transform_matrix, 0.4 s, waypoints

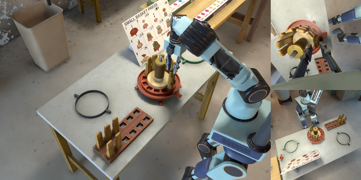R 406 -122 217, 0 0 -100, -98 19 0, 30. Base. Camera 77 817 1176, 33 -56 -76, -87 -50 -1
matrix: -0.194 -0.981 -0.001 0.406 -0.981 0.194 0.003 -0.122 -0.003 0.002 -1.000 0.217; gripper: 0.030
base: 0.000 0.000 0.000

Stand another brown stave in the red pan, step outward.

matrix: -0.194 -0.981 -0.006 0.451 -0.981 0.194 0.010 0.028 -0.008 0.008 -1.000 0.224
